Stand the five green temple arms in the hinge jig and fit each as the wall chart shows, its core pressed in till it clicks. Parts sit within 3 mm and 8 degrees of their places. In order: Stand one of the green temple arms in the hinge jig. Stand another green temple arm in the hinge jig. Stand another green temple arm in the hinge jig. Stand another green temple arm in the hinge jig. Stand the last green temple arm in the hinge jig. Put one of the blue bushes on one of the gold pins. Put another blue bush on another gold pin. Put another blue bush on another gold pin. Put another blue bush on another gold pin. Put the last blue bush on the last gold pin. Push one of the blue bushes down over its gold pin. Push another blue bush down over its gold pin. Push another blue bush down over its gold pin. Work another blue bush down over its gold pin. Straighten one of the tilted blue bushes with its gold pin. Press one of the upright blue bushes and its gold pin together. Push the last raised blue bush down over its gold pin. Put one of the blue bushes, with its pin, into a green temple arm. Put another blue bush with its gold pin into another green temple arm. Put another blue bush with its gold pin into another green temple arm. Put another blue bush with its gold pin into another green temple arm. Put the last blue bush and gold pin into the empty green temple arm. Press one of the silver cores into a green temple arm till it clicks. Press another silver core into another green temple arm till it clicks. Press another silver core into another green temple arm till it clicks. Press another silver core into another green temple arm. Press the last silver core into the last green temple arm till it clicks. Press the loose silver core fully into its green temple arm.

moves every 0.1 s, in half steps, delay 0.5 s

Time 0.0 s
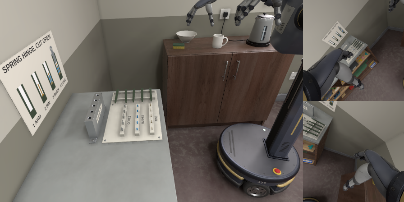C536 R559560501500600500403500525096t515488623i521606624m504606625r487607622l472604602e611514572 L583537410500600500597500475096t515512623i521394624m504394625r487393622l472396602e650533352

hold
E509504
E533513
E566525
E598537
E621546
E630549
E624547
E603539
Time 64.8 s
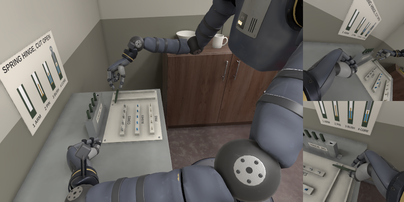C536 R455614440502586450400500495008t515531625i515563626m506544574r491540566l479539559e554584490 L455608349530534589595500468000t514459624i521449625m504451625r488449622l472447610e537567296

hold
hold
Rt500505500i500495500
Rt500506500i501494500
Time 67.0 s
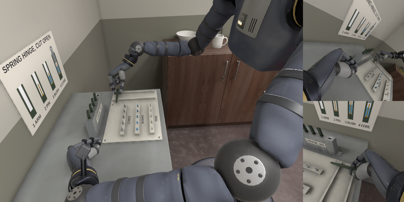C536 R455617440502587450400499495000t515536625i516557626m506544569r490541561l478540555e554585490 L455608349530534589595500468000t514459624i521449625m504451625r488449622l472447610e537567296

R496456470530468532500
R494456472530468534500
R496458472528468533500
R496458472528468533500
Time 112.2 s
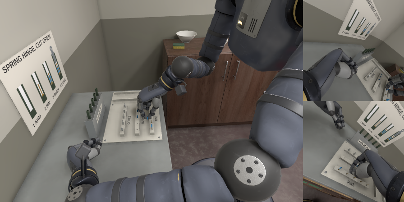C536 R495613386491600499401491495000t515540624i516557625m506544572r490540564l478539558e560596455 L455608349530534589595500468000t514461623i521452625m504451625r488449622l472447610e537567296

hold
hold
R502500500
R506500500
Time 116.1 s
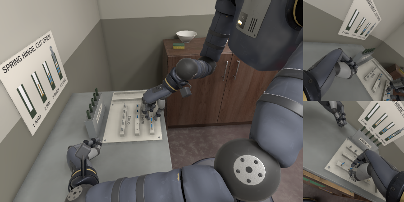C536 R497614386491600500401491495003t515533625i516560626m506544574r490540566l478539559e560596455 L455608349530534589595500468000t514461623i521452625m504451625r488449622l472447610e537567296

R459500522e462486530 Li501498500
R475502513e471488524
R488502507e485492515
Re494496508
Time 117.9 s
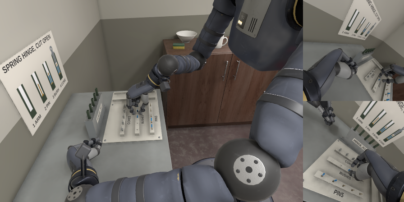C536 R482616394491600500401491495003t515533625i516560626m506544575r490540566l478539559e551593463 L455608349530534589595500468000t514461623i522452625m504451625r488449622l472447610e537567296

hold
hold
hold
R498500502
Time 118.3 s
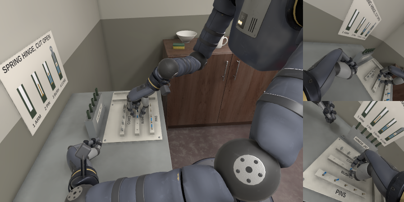C536 R482618394491600500401491495003t515533625i516560626m506544575r490540566l478539559e552593463 L455608349530534589595500468000t514461623i521452625m504451625r488449622l472447610e537567296

R496498504
R498498504
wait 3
Li501498500
hold
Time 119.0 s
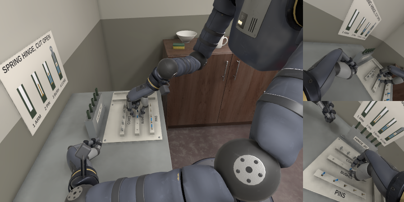C536 R482618395491600500401491495003t515533625i516560626m506544575r490540566l478539559e552593463 L455608349530534589595500468000t514461623i521452625m504451625r488449622l472447610e537567296

hold
R502500500
R504500498
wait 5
Rt500506500i500494500
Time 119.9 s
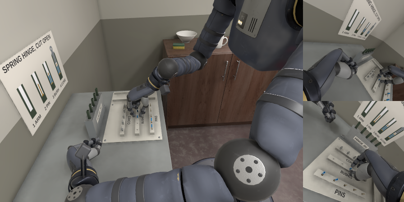C536 R482618394491600500401491495003t515533625i516560626m506544575r490540566l478539559e552593463 L455608349530534589595500468000t514461623i522452625m504451625r488449622l472447610e537567296

hold
Rt500506500i501493500
Rt500505500i501495499
Rt500502499m500500499 Li500498500
Ri500497499r500500499l501500499
Rm500500498
Rt501502499
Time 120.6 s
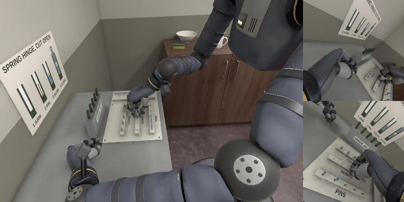C536 R482618394491600500401491495000t515538625i516555626m506544575r490540566l478539559e552593463 L455608349530534589595500468000t514461623i522452625m504451625r488449622l472447610e537567296

R500500500r500500499 Li500498500
R500498500
R502492500
R510486499
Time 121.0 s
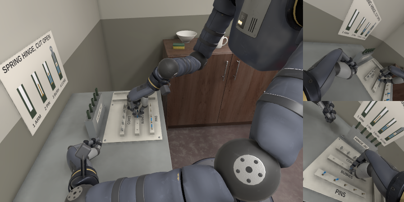C536 R482618394491600500401491495000t515538625i516554626m506544574r490540565l479539559e552593463 L455608349530534589595500468000t514461623i522452625m504451625r488449622l472447610e537567296

R522480501
R536480502
R548484503
R548490503
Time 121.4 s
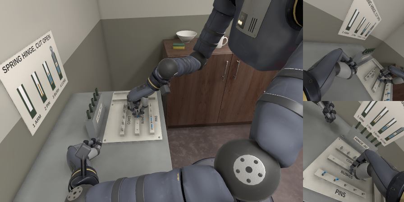C536 R482618394491600500401491495000t515538624i516554626m506544572r490540564l479539558e552593463 L455608349530534589595500468000t514461623i521452625m504451625r488449622l472447610e537567296

R538496502e517504511
R524502501
R510504501
R504504500 Li500498500
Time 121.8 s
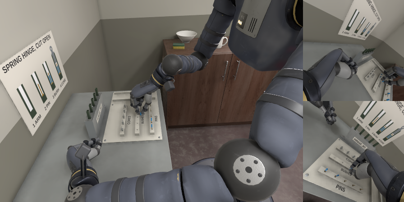C536 R488614395491600500401491495000t515538624i516554626m506544572r490540564l479539558e555594464 L455608349530534589595500468000t514461623i521452625m504451625r488449622l472447610e537567296

hold
hold
Li501498500
hold
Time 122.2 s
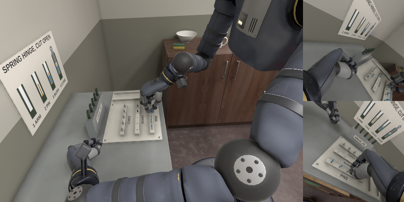C536 R496613395491600500401491495000t515538624i516554626m506544572r490540564l479539558e558595466 L455608349530534589595500468000t514461623i521452625m504451625r488449622l472447610e537567296

Li501497500
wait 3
R500502502
R498504502
R498508500 Li500498500
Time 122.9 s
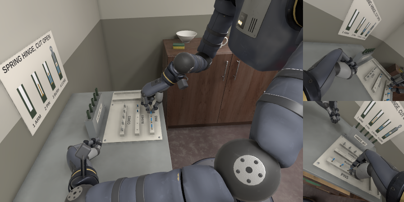C536 R496614395491600500401491495000t515538624i516554626m506544572r490540564l479539558e558595465 L455608349530534589595500468000t514461623i522452625m504451625r488449622l472447610e537567296

R500508500
R502506500
hold
hold
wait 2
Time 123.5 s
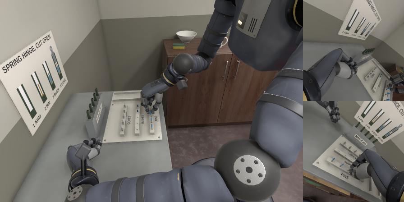C536 R496615395491600500401491495000t515538624i516554626m506544572r490540564l479539558e559595466 L455608349530534589595500468000t514461623i522452625m504451625r488449622l472447610e537567296

hold
Rt500501500i500499500
Rt500499500i500499500
Rt500498500i500501500
Rt500497500i500503500
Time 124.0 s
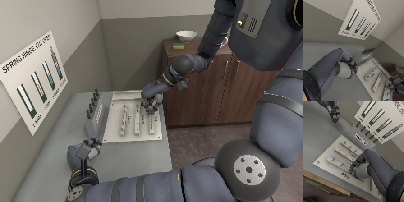C536 R496615395491600500401491495000t515538624i516554626m506544572r490540564l479539558e559595466 L455608349530534589595500468000t514461623i522452625m504451625r488449622l472447610e537567296

Rt500496500i499505500
Rt500496500i498511500m500500501r500500501
Ri499508500l500500501
Rt500501500m500500501r500500501
Rt500501500i500501499m500500501r500500501l500500501
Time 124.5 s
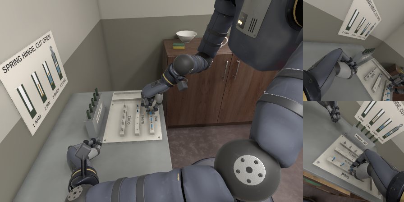C536 R496615395491600500401491495000t515535625i516553626m506544572r490540564l479539558e559595466 L455608349530534589595500468000t514461623i522452625m504451625r488449622l472447610e537567296

hold
hold
hold
R500498500
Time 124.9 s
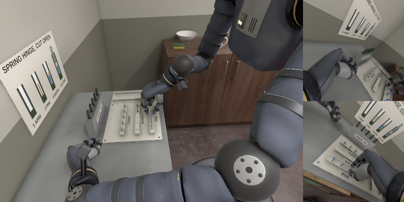C536 R496615395491600500401491495005t515532625i515560626m506544573r490540565l479539559e559595466 L455608349530534589595500468000t514461623i522452625m504451625r488449622l472447610e537567296

R500492500
R496486502
R490484507
R477486513
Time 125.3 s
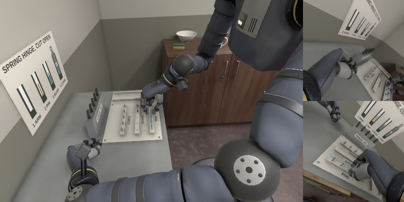C536 R496615395491600500401491495004t515533625i516560625m506544574r490540566l479539559e559595466 L455608349530534589595500468000t514461623i522452625m504451625r488449622l472447610e537567296

R461492522
R452496529
R452500529
R461502522
